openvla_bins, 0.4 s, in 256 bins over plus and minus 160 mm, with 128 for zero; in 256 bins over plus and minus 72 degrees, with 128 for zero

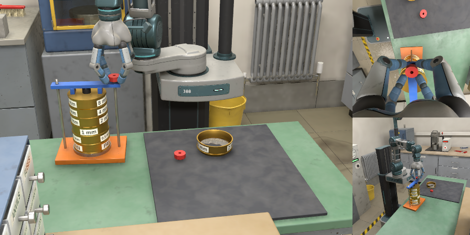R -173 -118 1268, 1 89 45, -70 32 -64, 39, tips 0 -29 158, 29 0 158, 0 29 158, -30 0 157. Base. Camera 707, 0 -89 -45

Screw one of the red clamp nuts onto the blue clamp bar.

128 128 128 127 49 89 62 128 128 128 128 128 128 128 128 128 128 128 128 128 128 128
